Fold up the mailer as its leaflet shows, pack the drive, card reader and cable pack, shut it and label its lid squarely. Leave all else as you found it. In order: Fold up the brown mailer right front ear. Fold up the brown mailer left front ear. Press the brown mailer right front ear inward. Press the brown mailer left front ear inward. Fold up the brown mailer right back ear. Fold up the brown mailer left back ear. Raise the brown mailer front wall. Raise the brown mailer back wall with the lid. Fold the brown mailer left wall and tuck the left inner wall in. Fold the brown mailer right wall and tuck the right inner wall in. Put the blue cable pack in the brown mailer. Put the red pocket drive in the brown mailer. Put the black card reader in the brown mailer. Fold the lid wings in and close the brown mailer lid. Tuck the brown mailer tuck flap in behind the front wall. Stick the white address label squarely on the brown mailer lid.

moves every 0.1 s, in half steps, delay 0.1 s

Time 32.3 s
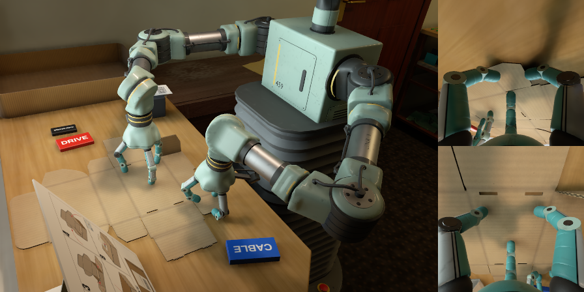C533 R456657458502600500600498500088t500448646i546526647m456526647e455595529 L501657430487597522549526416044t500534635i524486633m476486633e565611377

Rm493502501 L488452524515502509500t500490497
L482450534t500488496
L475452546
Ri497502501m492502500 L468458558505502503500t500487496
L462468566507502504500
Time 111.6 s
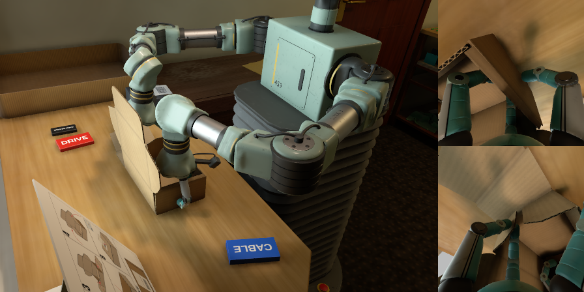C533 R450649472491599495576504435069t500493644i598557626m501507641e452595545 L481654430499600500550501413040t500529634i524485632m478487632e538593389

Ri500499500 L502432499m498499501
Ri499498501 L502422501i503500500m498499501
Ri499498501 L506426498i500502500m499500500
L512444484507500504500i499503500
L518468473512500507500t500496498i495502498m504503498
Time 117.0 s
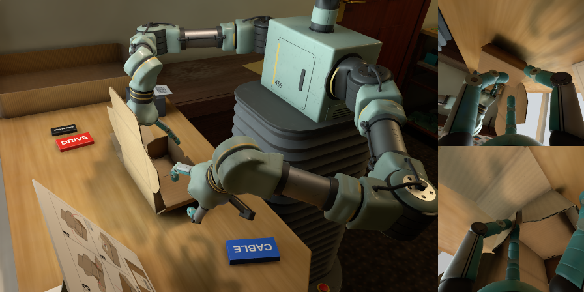C533 R450649472491599495576504435066t500493644i595554629m501507641e452595545 L493633408468576556490556418047t500534646i506497636m453473647e581600371

Li485509486
Li486508485
Li487507484
Li489506483
Li493504485
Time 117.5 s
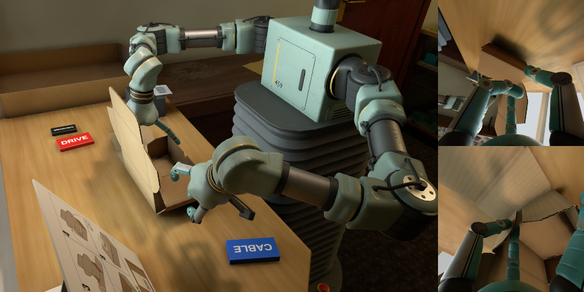C533 R450649472491599495576504435066t500493644i595554629m501507641e452595545 L493633408468576556490556418054t500534646i485508614m453473647e581600371

Li496502488
L501502504i499501490
L505522505510498506500t500495497i500500492
L509548510522496513500t500496497i501500492
L510572522535494522500
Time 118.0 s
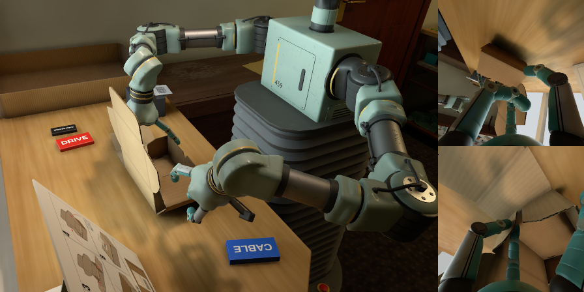C533 R450649472491599495576504435066t500493644i595554629m501507641e452595545 L493636408466573559489559420054t500531644i482510598m453473647e584603371

L503584536540492525500t500497497i500500497
L491568550532492520500t500497497
L476540558523494515500t500496497
L471506555510498506500t500496497
L475484546498500499500
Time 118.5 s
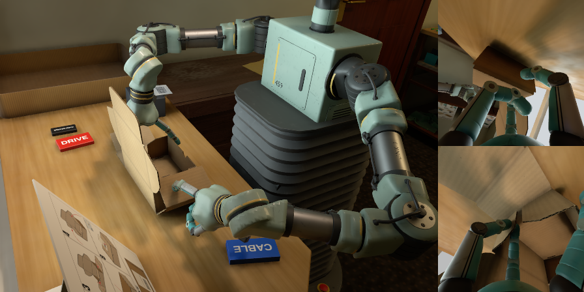C533 R450649472491599495576504435066t500493644i595554629m501507641e452595545 L491647417455556570484572432051t500526640i482510595m453473647e588616374

L477472539488500493500
L479470537480498489500
L477472539476500486500
L476476542473500484500t500499497
L476482544470500481500t500501497
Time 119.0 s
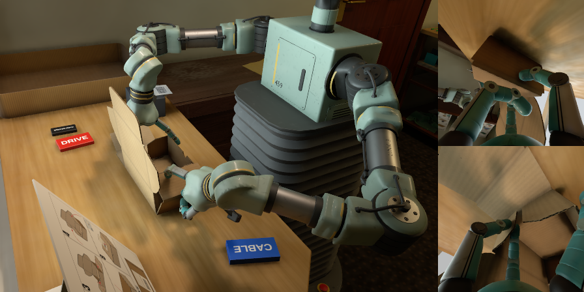C533 R450649472491599495576504435066t500493644i595554629m501507641e452595545 L486643424460567563489565424050t500524639i482510595m453473647e579611374

L476490544465500478500t500503497
L482500534460500475500t500503497
L488510524455500473500t500500497
L491514515450500468500t500496496
L495514512446500467500t500491495
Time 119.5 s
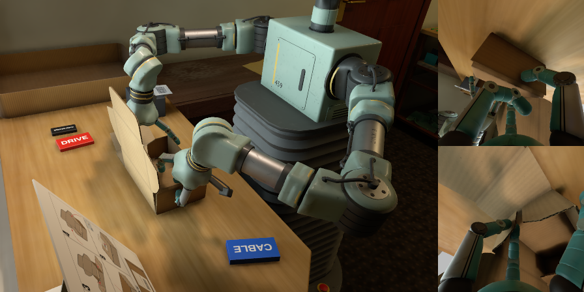C533 R450649472491599495576504435066t500493644i595554629m501507641e452595545 L483644430473587543498544410052t500526634i482510595m453473647e563601376

L496510507443500465500t500487494
L499508504443500465500t500486494
L500504500446500467500t500489496m501500500
L502502499453500471500t500495499
L502500499468500480500t500503503m501501499
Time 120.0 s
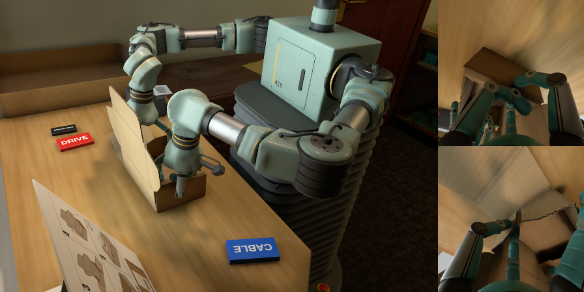C533 R450649472491599495576504435066t500493644i596553629m501507641e451595546 L483647429495600508504508400043t500513629i482510595m453472647e544587385

Lt500512507m501502499
Lt500521509m501502499
Lt500524508m500502500
Lt500511505m499501501
L504498501498500501500t500496502
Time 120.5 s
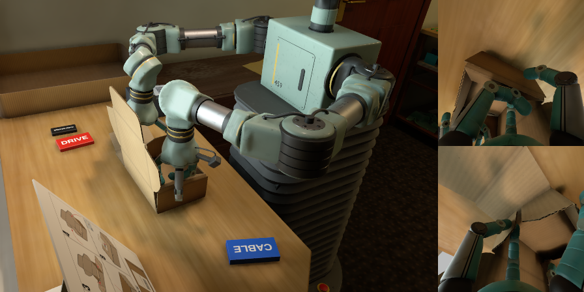C533 R450649472491599495576504435066t500493644i595553629m501507641e452595545 L483647429500600501504501400058t500537639i482510595m453474646e540584387

Lt500489500m498499502
Lt500490499
Lm500498501
Lm502498500
Lm503499499
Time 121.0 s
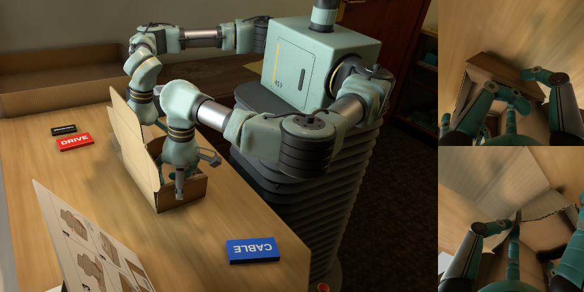C533 R450649472491599495576504435066t500493644i595553629m501507641e451595545 L484647429500600500504500400052t500525639i482510595m452472648e540584387

L502500499m504500498
Lm503501497
Lm502503497
Lm501505498
Lm499506500
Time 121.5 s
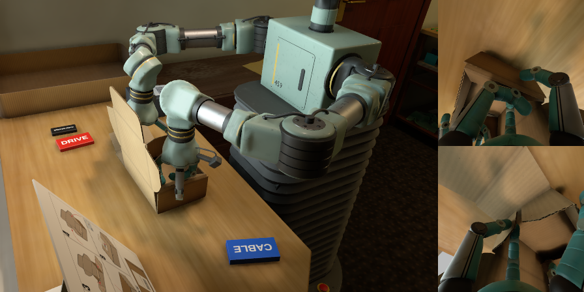C533 R450649472491599495576504435066t500493644i595553629m501507641e451595545 L484647429500600500504500400050t500525639i482510595m455473644e541584387

Lm498505502
Lm499505504
Lm502504504
Lt500487500m501499503
Lt500486499m518507500
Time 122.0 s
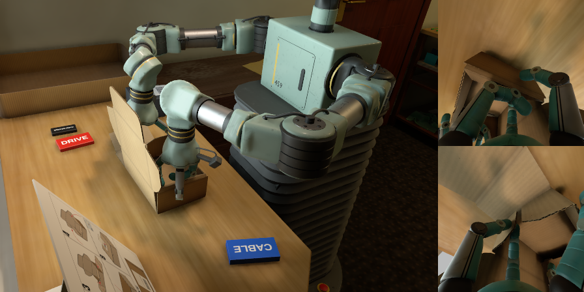C533 R450649472491599495576504435066t500493644i595553629m501507641e452595545 L484647429500600500504500400048t500523639i482510595m453477648e541584387

Lt500488499m519507499
Lt500492498
Lt500490493m511505499
Lm509504499
Lt500494494m510505498
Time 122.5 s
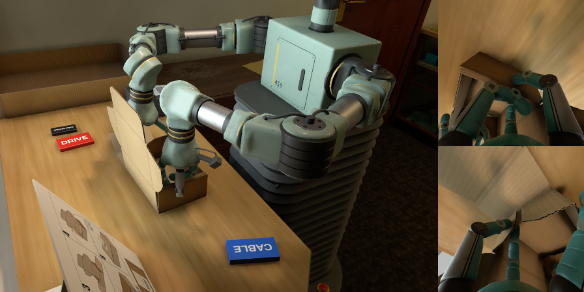C533 R450649472491599495576504435066t500493644i596553629m501507641e451595545 L484647428500600500504500400027t500509637i482511595m471482648e541584387

Lt500496495m510505498
Lt500497495
hold
hold
hold
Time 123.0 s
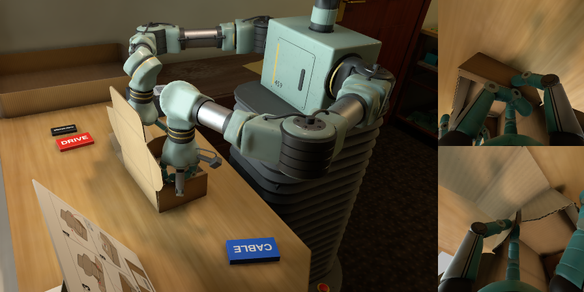C533 R450649472491599495576503435066t500493644i596553629m501507641e451595546 L484647428500600500504500400023t500509634i482511594m477485647e541584387

Lt500503506m508506499
L501496502500500500500t500503507i501499502m510508500
Lt500503507
Lt500500503i500500501
Lt500497498
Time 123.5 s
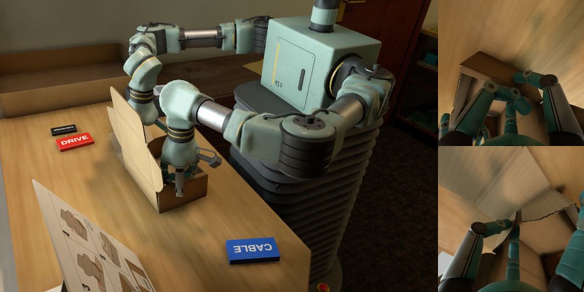C533 R450649472491599495576503435066t500493644i596553629m501507641e451595545 L483647429500600500504500400020t500513642i482510596m482489649e540584387

Lt500497496i500500499
Lt500500497
hold
hold
Lt500498500
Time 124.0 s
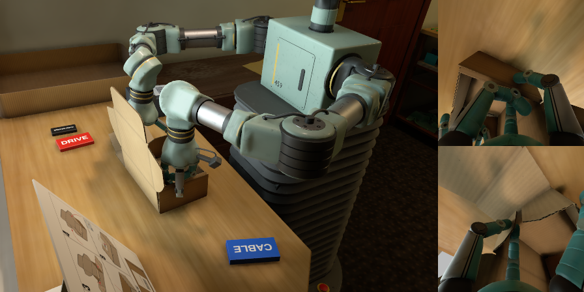C533 R450649472491599495576503435066t500493644i596553629m501507641e452595545 L484647428500600500504500400020t500513639i482510595m483490649e541584387

Lt500494497
Lt500491494
hold
Lt500493494
Lt500494494i499501501
Lt500495494i499501502m517511491
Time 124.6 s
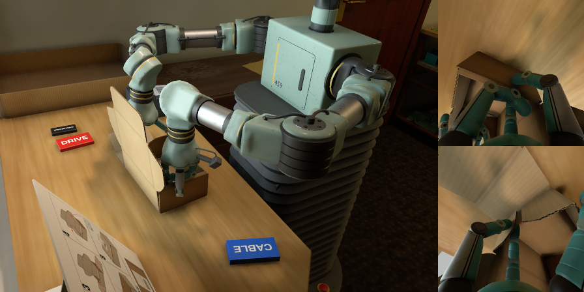C533 R450649472491599495576503435066t500493644i596553629m501507641e451595546 L484647428500600500505500400017t500510637i482510594m484490649e541584387

Lt500496495i499501503m518511490
Lt500496495i500501504
Lt500495495i501500504
Lt500494495i502498504
Lt500492494i503497503m515509491
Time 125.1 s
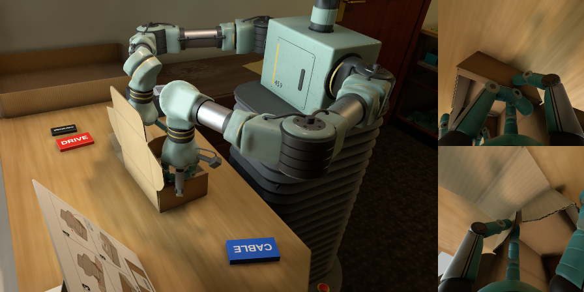C533 R450649472491599495576503435066t500493644i596553629m501507641e452595546 L483647428500600500505500400016t500511635i481512595m487492647e541584387

Lt500491494i504496503
hold
hold
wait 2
L503502503
L503506503
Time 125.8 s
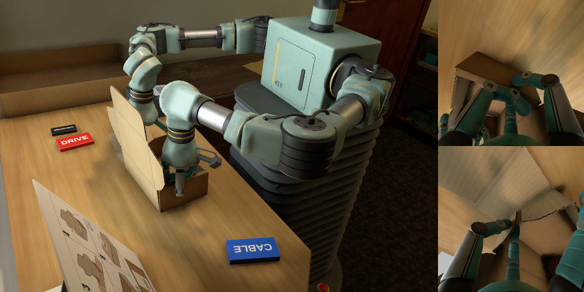C533 R450649472491599495576503435066t500493644i596553629m501507641e451595546 L484647428500600500505500400013t500510635i484509594m488491647e541584387

L503510503
L501512504
L501516504
L501522504t500503505i498502502
L501526504t500503506i496503503
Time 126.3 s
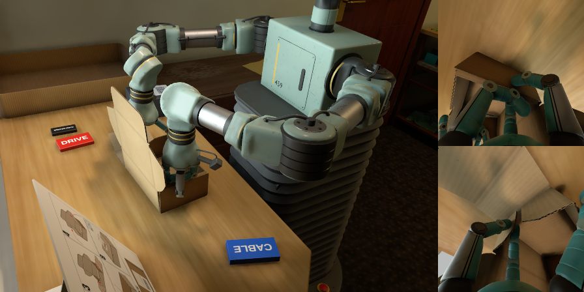C533 R451649472491599494576503435066t500493644i596552629m501507641e452595545 L484648428499600500505500400013t500509634i484509593m488491647e541585387

L501526504i495503502
L502524499t500500503
L504520499t500497498i497496509
L504512499t500494495i500491514
L504506499
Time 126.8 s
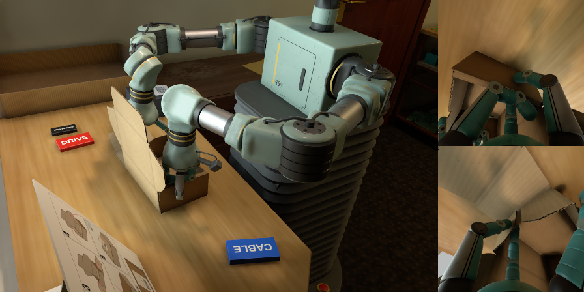C533 R450649472491599494576503435066t500493644i596553629m501507641e452595545 L483650429498600500505500400017t500512640i479514590m490494645e541586387

hold
hold
hold
L503500505
L503494505
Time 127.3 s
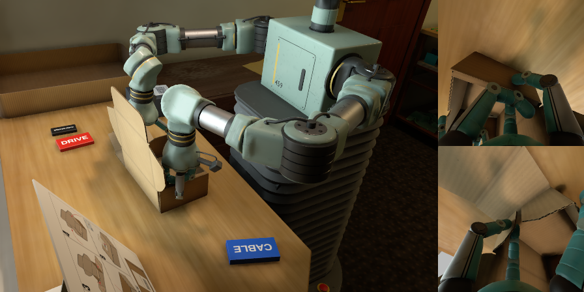C533 R451649472491599495576503435066t500493644i596552629m501507641e451595545 L483649428498600501505501400016t500510638i479512593m490491646e541586387

L503486505
L503482505
L503484503
Lt500502502i505501497
Lt500501500i508503497
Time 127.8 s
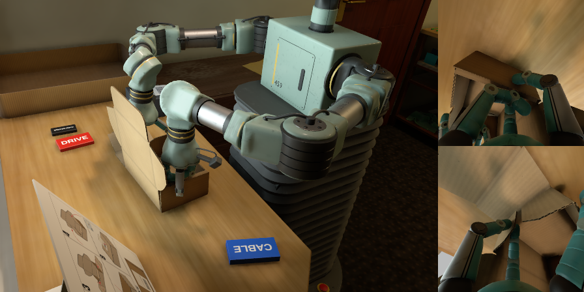C533 R450649472491599494576503435066t500493644i596552629m501507641e451595546 L484647429500600500505500400014t500511639i479508597m492492646e541584387

Ri502505496 Lt500499498i509504498
Ri503508495 Lt500497495i505502498
Ri502509495 Lt500495495i499500500
Ri502508495 Lt500493494i496498501
Ri499504499 Lt500516501m491495499
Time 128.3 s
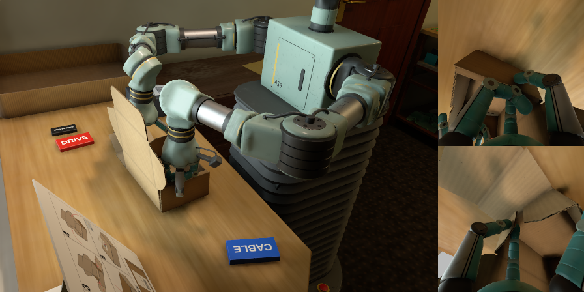C533 R450649472491599495576503435072t500493644i600562622m502507641e451595546 L484647428500600500505500400012t500514637i485511594m492494645e541584387

Ri496498504 Lt500518502i497499501
Lt500518503i496498501m490496499
Lt500521502i498499500m490497498
Lt500513503m487497500
Ri503493501 Lt500507502i501501499m484495501
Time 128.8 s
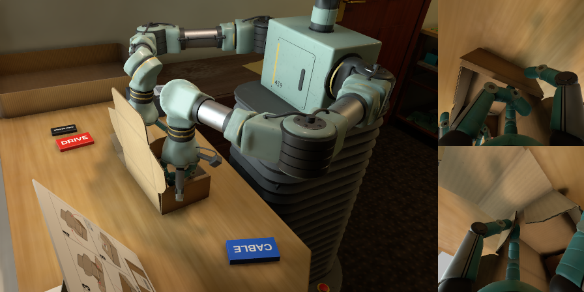C533 R451649472491599495576503435069t500493643i596560626m502507641e452595545 L484647428500600500504500400042t500541640i481509595m479488643e541584387

Ri504489501 Lt500500502i501501500m480492504
Ri505487501 Lm479489503
Lm480486501
Ri501499500 Lm481484499
Ri497508499 Lt500499500m485484497
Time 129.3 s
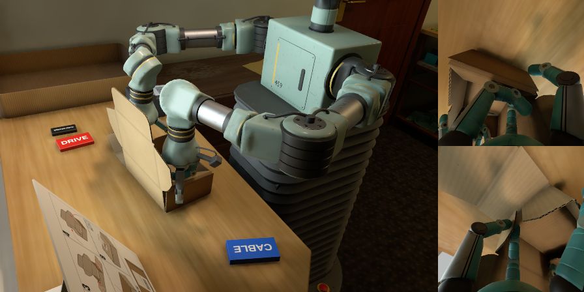C533 R450649472491599495576504435068t500493643i602548627m502507641e452595545 L484647428500600500504500400063t500541642i482510595m451472646e541584387

Lt500499499m497492499
Lt500499499m509505500
Lt500498498m513511501
Lt500499497m511511501
hold
